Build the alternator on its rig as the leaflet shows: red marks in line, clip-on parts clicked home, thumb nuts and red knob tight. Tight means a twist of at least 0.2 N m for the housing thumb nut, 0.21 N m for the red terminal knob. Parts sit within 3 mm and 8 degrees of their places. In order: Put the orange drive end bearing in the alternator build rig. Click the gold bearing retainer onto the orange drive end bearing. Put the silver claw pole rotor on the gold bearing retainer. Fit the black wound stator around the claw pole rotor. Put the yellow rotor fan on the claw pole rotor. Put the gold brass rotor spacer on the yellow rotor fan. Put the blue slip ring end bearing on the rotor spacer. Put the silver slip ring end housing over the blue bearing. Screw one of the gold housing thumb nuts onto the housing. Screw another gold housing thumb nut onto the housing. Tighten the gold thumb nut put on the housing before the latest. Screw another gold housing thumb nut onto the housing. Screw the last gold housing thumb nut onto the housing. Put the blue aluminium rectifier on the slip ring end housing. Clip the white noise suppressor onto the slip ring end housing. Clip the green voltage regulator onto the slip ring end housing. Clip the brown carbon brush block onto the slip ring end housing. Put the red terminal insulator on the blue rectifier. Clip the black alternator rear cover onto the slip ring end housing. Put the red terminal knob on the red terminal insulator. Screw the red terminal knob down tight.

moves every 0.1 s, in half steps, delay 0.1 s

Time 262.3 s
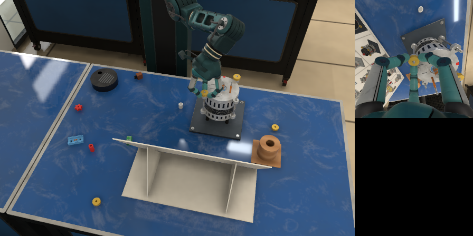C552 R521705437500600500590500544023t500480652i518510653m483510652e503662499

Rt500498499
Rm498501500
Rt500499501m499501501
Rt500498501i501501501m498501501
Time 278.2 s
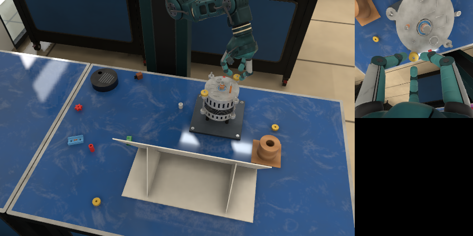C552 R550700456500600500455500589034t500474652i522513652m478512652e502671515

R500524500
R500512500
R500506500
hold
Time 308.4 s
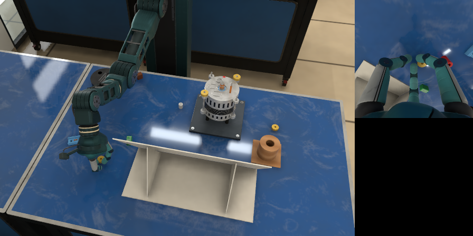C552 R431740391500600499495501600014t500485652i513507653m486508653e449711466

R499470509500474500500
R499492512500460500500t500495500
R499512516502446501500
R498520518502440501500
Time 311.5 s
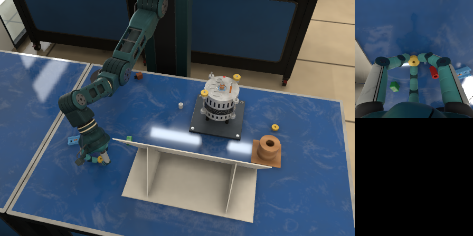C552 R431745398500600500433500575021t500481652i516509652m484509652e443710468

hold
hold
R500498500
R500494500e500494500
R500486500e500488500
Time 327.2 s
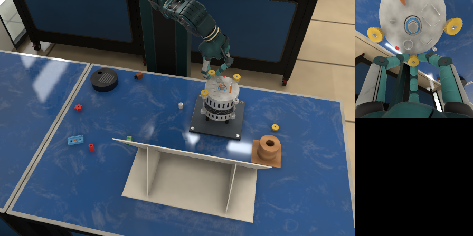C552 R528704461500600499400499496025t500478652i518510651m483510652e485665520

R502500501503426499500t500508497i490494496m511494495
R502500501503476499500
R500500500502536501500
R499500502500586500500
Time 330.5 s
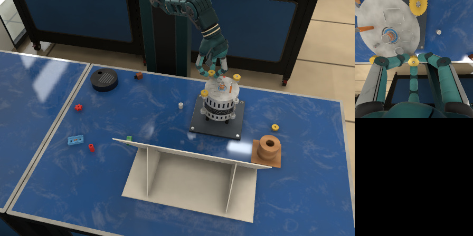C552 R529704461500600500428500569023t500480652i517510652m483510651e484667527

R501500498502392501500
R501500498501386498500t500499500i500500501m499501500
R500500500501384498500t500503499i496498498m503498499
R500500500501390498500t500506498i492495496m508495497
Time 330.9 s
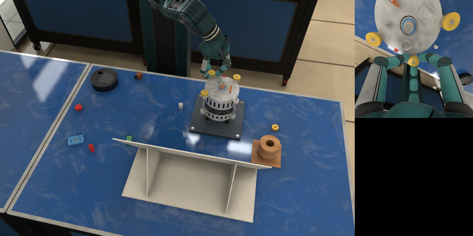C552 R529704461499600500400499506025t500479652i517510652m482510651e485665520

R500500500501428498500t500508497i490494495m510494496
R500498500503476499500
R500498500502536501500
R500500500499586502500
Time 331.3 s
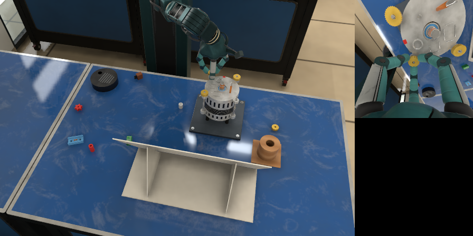C552 R528704461500600500410500455021t500481651i516509651m484509651e488661512

R499500502499610502500
R500500500500614500500
R500500500498614499500
R500500500498610499500t500505498i493496497m506496497
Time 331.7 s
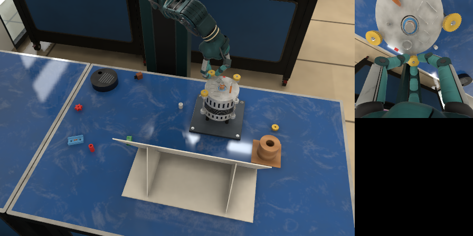C552 R528704461499600501401499514021t500481651i516509651m484509651e485665522

R500500500498572499500t500502499i497499499m503499499
R500500500498522499500t500499500i501500500m500500499
R500500500499462502500m499500500
R500500500502416501500
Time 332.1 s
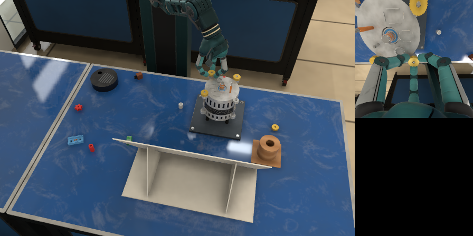C552 R529704461500600500428500569023t500480651i517510652m483510651e484667527

R500500500500392500500
R500500500501386498500t500499501i500500501m499500501
R500500500501384498500t500502500i496498499m504498499
R501498498500390500500t500506498i492495496m508496496
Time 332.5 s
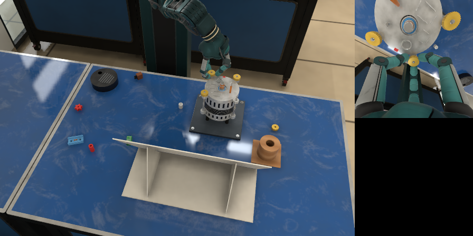C552 R528705461499600500400499506025t500479652i518510652m482510652e485665520

R501500498500428500500t500508497i490494495m509495495
R501500498501478498500t500506497
R500498500500538500500
R500498500500586500500
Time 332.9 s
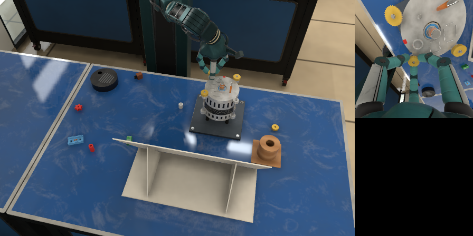C552 R528705461500600500410500455021t500481651i516509651m484509651e488661512

R500498500500610500500
R500498500500614500500
R500500500500614500500
R500500500498608499500
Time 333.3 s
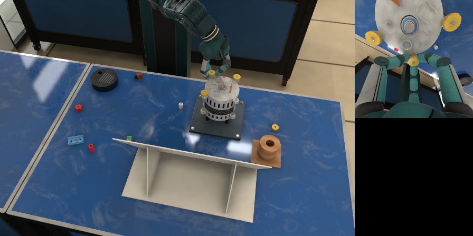C552 R528705461500600501401499515021t500480651i516509651m484509651e485665522

R501498498498572499500
R501498498498530499500
hold
hold
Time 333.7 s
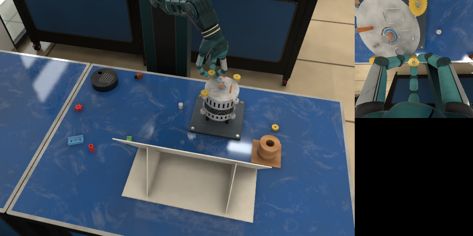C552 R528705461501600500429500570021t500480651i516509651m484509651e484667527

R501498498499498502500t500504498i493496497m506496497
R500498500499490502500t500502499i497499499m503499499
R500500500500452500500t500499500i501500500m499500500
R500500500502410501500
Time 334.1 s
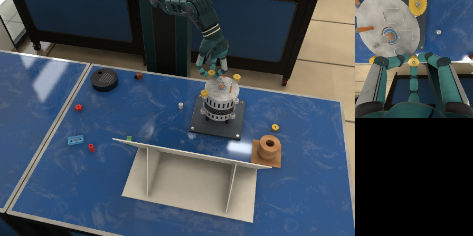C552 R528705461500600500427500569022t500480651i516509652m484509651e484667528

R499500497502390501500
R501500498501386498500t500499501m499500501
R500500500501386498500t500502499i495497498m504498499
R500500500501394498500t500506498i491495496m508495496
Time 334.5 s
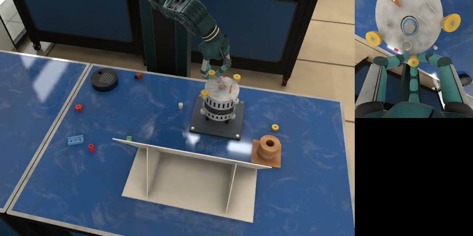C552 R529704461499600500400500504025t500479652i517510652m482510652e485664520

R500500500503432499500t500507497i490494495m510494495
R500500500502482501500i491495496
R499500502502542501500
R499500502500588500500
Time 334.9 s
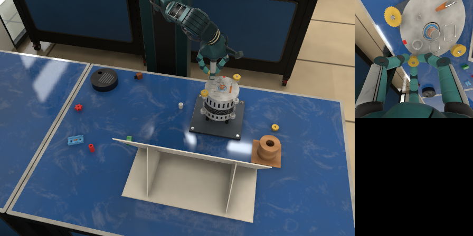C552 R529705460500600500410500456021t500480651i515509651m484509651e488661512

R499500502500610500500
R501500503500614500500
R502500501500614500500
R502500501500606500500t500504498i494496497m506496497
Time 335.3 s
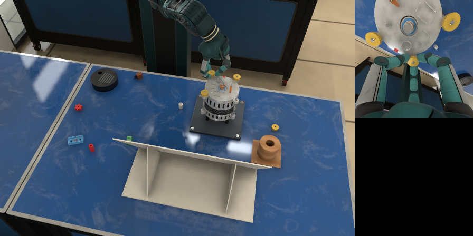C552 R528705461500600500401500516021t500480651i515509651m484509651e485665522

R502498501497568501500t500501499i498499499m502499499
R502500501497518501500t500499500i501500500m499500500
R500500500499458502500
R500500500502410501500
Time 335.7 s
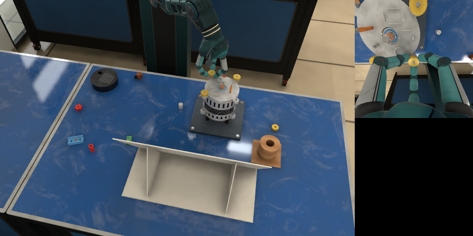C552 R529704461500600500427500569023t500480651i517510652m483510651e484667527

R499500497500388500500
R499500497501386498500t500497501i501501501m500500501
R500500500501386498500m502499501
R500500500501394498500t500500501i498499500m501499500
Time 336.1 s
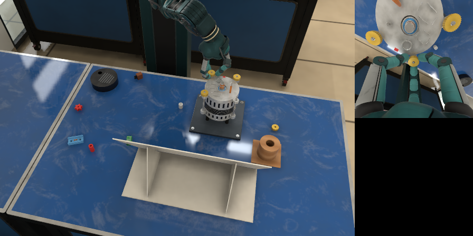C552 R528705461499600500400499504025t500478651i517510652m482510652e485664519

R500500500500432500500t500505499i493496497m505497497
R501500498500482500500t500508497i490494495m509495495
R500500500502544501500i490494495
R500498500502590501500
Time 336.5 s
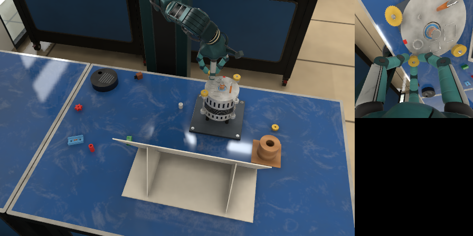C552 R529705461500600500410500456022t500480651i516509652m484509651e488662513

R499498502500610500500i492495496
R499498502498614499500
R502498501497614501500
R502498501499606502500t500503499i494497497m506496497
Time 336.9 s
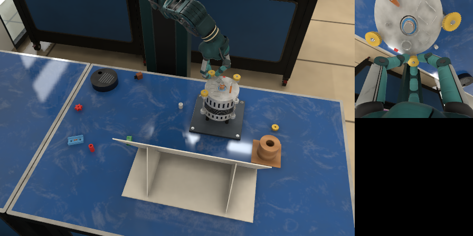C552 R528705461500600501401500516021t500480651i516509651m484509651e484665522

R500498500498568499500t500501500i498499499m502499499
R500498500498518499500t500499500i501500500m499500500
R500500500499458502500
R500500500499412502500
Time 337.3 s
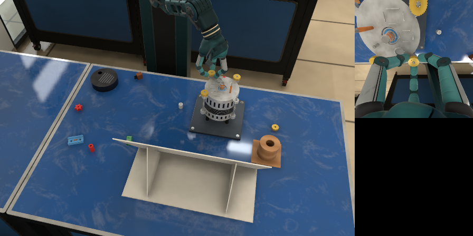C552 R528705461500600500427500569023t500479651i517510652m483510652e484667527

R498500499500390500500
R499500497501386498500t500497501i501501500m501500501
R501500498501386498500t500499501i499499500m501500500
R501500498500394500500t500503499i495497498m505497498
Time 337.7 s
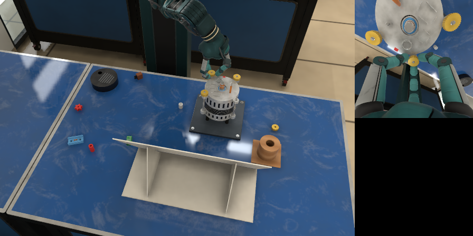C552 R528705461500600500400500504025t500478652i518510652m483510652e485665520

R500500500500432500500t500507497i490494495m509495495
R500500500502482501500t500507497i490494495m510495495
R500498500502542501500
R500498500502588501500
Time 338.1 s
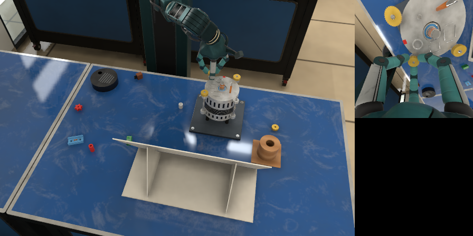C552 R528705461500600500410500456021t500480651i516509651m484509651e488662513

R501498503500610500500
R501498503498614499500
R500500500498614499500
R500498500498606499500
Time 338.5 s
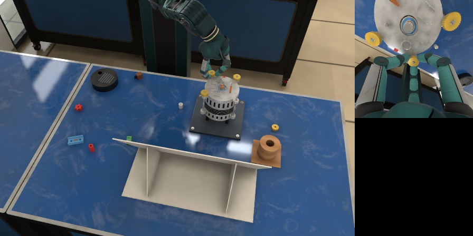C552 R528705461499600501401499516021t500480651i516509651m484509651e485665522

R503498499497568501500
R503498499497526501500
R501498498
R501498498500500500500
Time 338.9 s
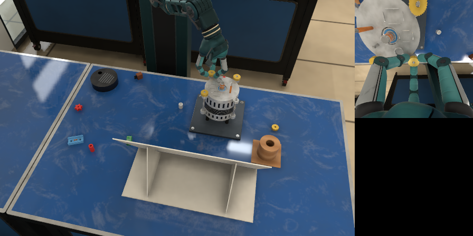C552 R528705461500600500429500570021t500480651i516509651m484509651e484667528

hold
Rt500503499i493496497m507496497
R501498498500498500500t500501500i498499499m502499499
R500498500500490500500t500499500i501500500m499500500
R500500500500452500500
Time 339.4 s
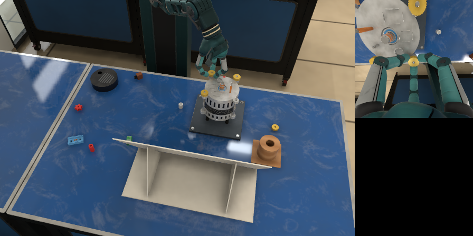C552 R528705461500600500429500570022t500480651i516509652m484509652e484667528

R500500500502412501500
R500500500502390501500
R500500500501386498500t500497502i501501501m501499501
R499500497501386498500t500499501i499500500m501500500
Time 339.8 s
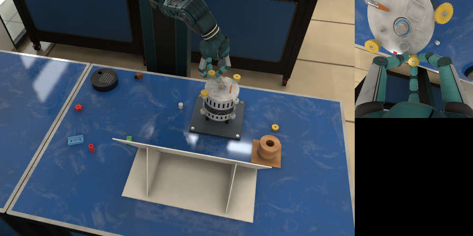C552 R528705461499600500406499534024t500479651i517510652m483510652e485665522

R501500498501394498500t500503499i494497498m505497498
R500500500500432500500t500508497i489494495m509495495
R500500500500482500500t500508497i489494495m510494495
R500500500502542501500
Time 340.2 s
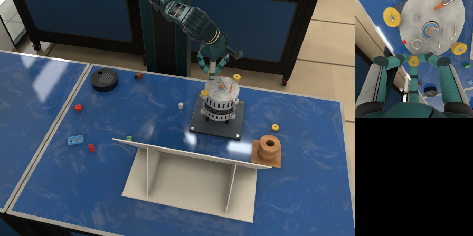C552 R529705461500600500409500458023t500479651i517510652m483510652e487662513

R500500500502590501500
R500500500500612500500
R500500500500614500500
R500500500499614502500
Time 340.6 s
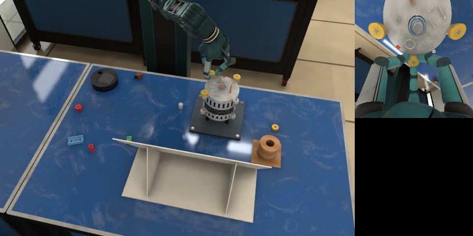C552 R528705461500600501400500506021t500481651i516509652m484509651e485664519

R500500500497606501500t500504499i493496497m507496497
R500500500498568499500t500501499i498499499m503499499
R500500500498518499500t500499500i501500500m499500500
R500500500500458500500t500499500
